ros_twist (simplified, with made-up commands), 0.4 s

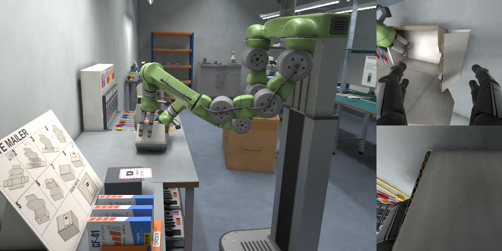R 578 -296 25, 66 -24 -72, 18 97 -15, 5, tips 19 -13 142, 18 8 139, -18 6 141, -18 -14 145. L 605 -64 133, 8 -40 -91, 14 91 -39, 126, tips 18 73 147, 18 -74 147, -18 -74 146, -18 74 147. Base. Camera 638 1260 478, -16 -95 -26, -99 16 3

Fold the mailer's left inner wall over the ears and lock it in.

right_twist: {linear: {x: 0.000, y: 0.000, z: 0.000}, angular: {x: 0.00, y: 0.00, z: 0.00}}
right_gripper: {position: 0.000}
right_thumb: {thumb_x: 0.000, thumb_y: 0.000, thumb_z: 0.000}
right_index: {index_x: 0.000, index_y: 0.000, index_z: 0.000}
right_middle: {middle_x: 0.000, middle_y: 0.000, middle_z: 0.000}
right_ring: {ring_x: 0.000, ring_y: 0.000, ring_z: 0.000}
left_twist: {linear: {x: 0.000, y: 0.033, z: 0.007}, angular: {x: 0.02, y: -0.01, z: 0.19}}
left_gripper: {position: 0.107}
left_thumb: {thumb_x: 0.000, thumb_y: -0.031, thumb_z: 0.001}
left_index: {index_x: 0.000, index_y: 0.031, index_z: 0.001}
left_middle: {middle_x: 0.000, middle_y: 0.034, middle_z: 0.001}
left_ring: {ring_x: 0.000, ring_y: -0.031, ring_z: 0.001}
cmd_vel: {linear: {x: 0.000, y: 0.000}, angular: {z: 0.000}}
